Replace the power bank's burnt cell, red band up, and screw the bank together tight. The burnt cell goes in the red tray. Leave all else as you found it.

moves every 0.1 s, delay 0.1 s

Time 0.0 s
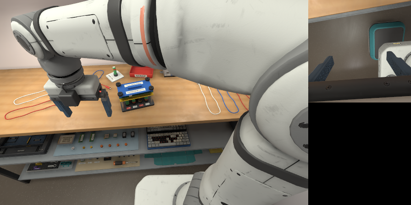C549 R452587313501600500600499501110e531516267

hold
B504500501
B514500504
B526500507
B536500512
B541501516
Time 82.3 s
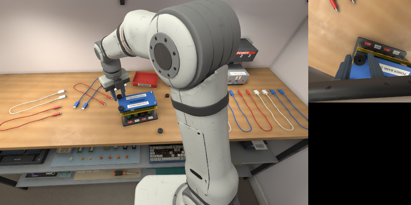C549 R460620363500600500586500552033e512524295

R500500500500561501500
R500499500500561501500
R500500500499561500500
R500500500499561500500
R500500500500560501500
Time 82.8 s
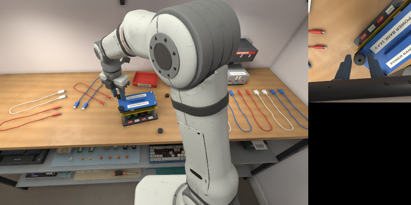C549 R460620363500600500584500446033e512525295

R500499499500560501500
R500500499500561500500
R500500500500561500500
R500500500500557500486
R500500500500538500500
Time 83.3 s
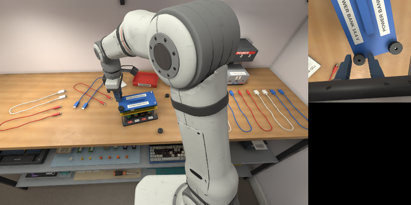C549 R460620363500600500490500401033e512524295

R500500500500516500500
R500500500500504500500
hold
hold
R500499499500500500494
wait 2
R500499499500475500500
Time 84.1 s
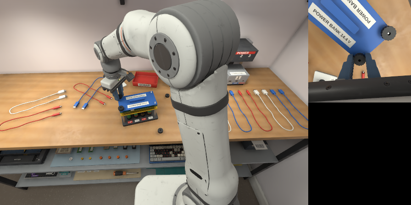C549 R460621363500600500456500410024e512524295

R500499499500450500500
R500499500500439500500
R500499500500438500500
R500499500500439500500
R500499500501439500500
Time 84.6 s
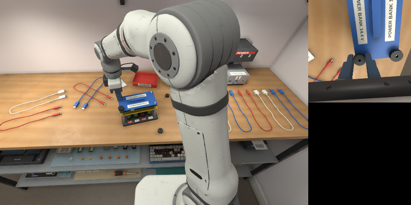C549 R460621363500600500533500406024e512524295

R500499500501438500500
R500499500501438499500
R500499500500439499500
R500499500500439499500
R500499500500438500500
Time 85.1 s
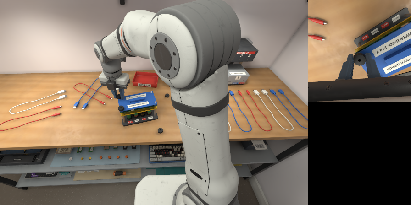C549 R460620363500600500600500500023e512524295

R500499500500438500500
R500499500501439500500
R499499500501439500500
R499499500501439499500
R499499500501438499500
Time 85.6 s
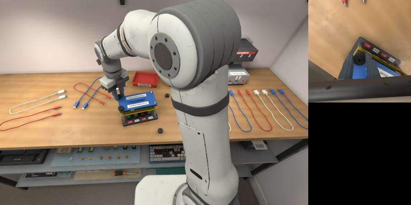C549 R460620363500600500554500584023e512524295

R499499500500438500500
R499499500500438500500
R499499500500439500500
R499499500501439500500
R499499499501439500500
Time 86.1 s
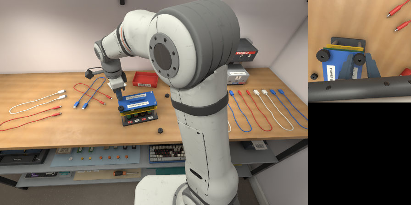C549 R460620363500600500447500585023e512525295

R499499499500438500500
R499499499500438500500
R500499499500443500510
R500499499500465500500
R500499499500492500500
